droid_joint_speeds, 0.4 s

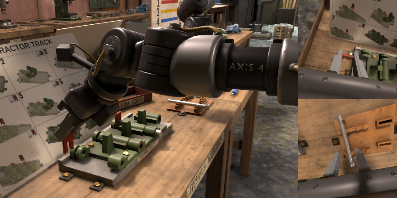R joints 28 56 -69 103 -55 -34 141, 332 -356 65, 4 8 -100, -40 -91 -9, 36. L joints 18 9 -29 83 -16 -51 26, 607 93 135, 61 -27 -74, -40 -92 0, 25. Torso joints 945. Base. Camera 427 618 380, 5 -94 -33, -100 -5 0

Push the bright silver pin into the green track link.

[-0.07, -0.09, -0.02, -0.22, 0.18, 0.03, -0.20, 0.67, 0.00, 0.00, 0.00, 0.00, 0.00, 0.00, 0.00, 0.91, 0.000, 0.000, 0.000, 0.000]
